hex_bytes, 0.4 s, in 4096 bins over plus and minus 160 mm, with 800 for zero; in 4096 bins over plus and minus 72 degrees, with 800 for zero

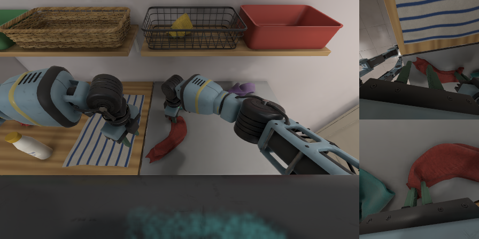R -23 562 412, 1 100 0, -34 0 -94, 12. L -169 433 235, 0 100 0, 39 0 92, 39. Base. Head 0 54. Camera 578, 0 81 59, 100 0 0

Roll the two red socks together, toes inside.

8037FA7CD8057FD801F0C800800800800800800A59800800800800800
